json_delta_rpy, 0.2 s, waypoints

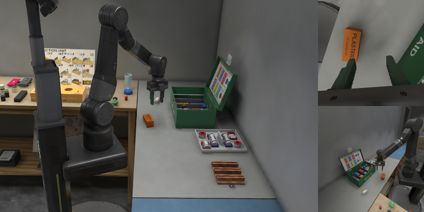R 429 125 931, 1 0 -100, 99 14 1, 52. Base. Camera -279 -1318 1642, 41 81 -42, 90 -43 4

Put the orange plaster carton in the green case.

{"arm": {"position": {"x": -29.0, "y": -1.8, "z": -9.3}, "rotation": {"roll": 0.0, "pitch": 0.1, "yaw": -9.5}}}
